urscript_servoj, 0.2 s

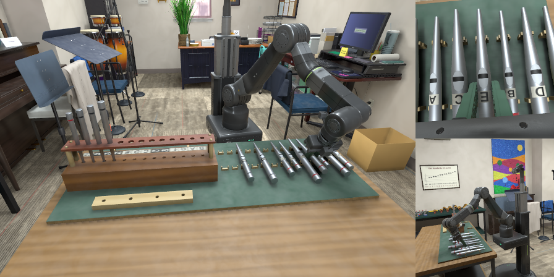R joints -18 52 62 12 93 22, 553 143 42, -49 7 -87, 12 99 1, 20. Torso joints 359. Base. Camera 1214 -416 541, -85 19 -48, 22 98 0
servoj([-0.3133, 0.9101, 1.0827, 0.2177, 1.6244, 0.3897])
rq_move(208)
set_torso([0.359])
set_base([0.000, 0.000, 0.0000])

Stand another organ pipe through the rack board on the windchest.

servoj([-0.2979, 0.8515, 1.1062, 0.2009, 1.6273, 0.3803])
rq_move(231)
set_base([0.000, 0.000, -0.0003])
